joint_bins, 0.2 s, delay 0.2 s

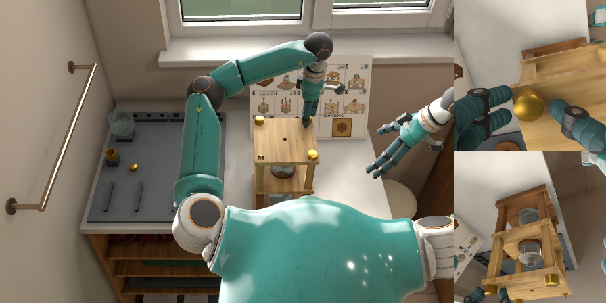R joints 61 86 -21 131 -61 76 79, 328 -171 1133, 14 53 -84, -97 24 0, 126, tips 0 -75 146, 12 74 147, -12 74 147. L joints 107 33 -66 79 -80 102 -120, 466 3 1107, 1 1 -100, -98 18 -1, 32, tips 0 25 145, 12 -24 146, -12 -24 147. Torso joints 484. Base. Camera -471 95 1971, 67 10 -74, 11 -99 -4

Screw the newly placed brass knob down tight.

128 128 128 128 128 128 128 255 128 128 128 128 128 128 128 128 128 131 128 123 125 133 125 217 65 128 128 128 128 128 128 128 128 128 128 128 128 128
